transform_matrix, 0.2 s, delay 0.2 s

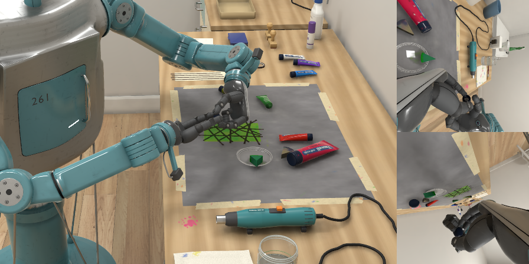R 479 214 157, 45 86 25, -72 51 -47, 32, tips 15 23 124, 21 71 125, 4 70 125. L 485 228 159, 9 -99 11, -54 4 84, 8, tips 16 -31 124, 16 -62 125, 7 -45 63. Camera 1338 -826 904, -57 65 -50, 75 66 0
right matrix: 0.531 -0.717 0.452 0.479 -0.037 0.512 0.858 0.214 -0.847 -0.472 0.245 0.157; gripper: 0.032; thumb: 0.015 0.023 0.124; index: 0.021 0.071 0.125; middle: 0.004 0.070 0.125
left matrix: 0.835 -0.543 0.091 0.485 0.133 0.040 -0.990 0.228 0.534 0.839 0.106 0.159; gripper: 0.008; thumb: 0.016 -0.031 0.124; index: 0.016 -0.062 0.125; middle: 0.007 -0.045 0.063

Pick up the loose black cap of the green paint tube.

right matrix: 0.531 -0.717 0.452 0.479 -0.038 0.513 0.858 0.213 -0.847 -0.472 0.245 0.157; gripper: 0.021; thumb: 0.015 0.029 0.124; index: 0.021 0.063 0.125; middle: 0.004 0.063 0.125
left matrix: 0.835 -0.542 0.091 0.485 0.133 0.040 -0.990 0.228 0.534 0.839 0.106 0.158; gripper: 0.000; thumb: 0.016 -0.036 0.123; index: 0.017 -0.056 0.124
